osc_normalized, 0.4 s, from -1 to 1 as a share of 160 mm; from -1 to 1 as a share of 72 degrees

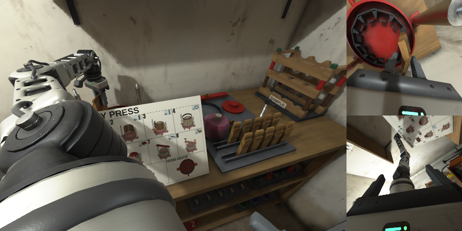R 168 60 274, -25 96 11, -50 -3 -86, 110. L 121 777 139, -1 3 -100, -44 90 3, 36. Base. Head 57 38. Camera 87 72 523, 43 66 -61, 84 -54 0

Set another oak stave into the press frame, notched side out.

[0.000, 0.000, 0.000, 0.000, 0.000, 0.000, -1.00, 0.016, -0.027, 0.340, -0.003, 0.000, -0.026, 0.35, 0.000, 0.000, 0.000, 0.000, 0.000]
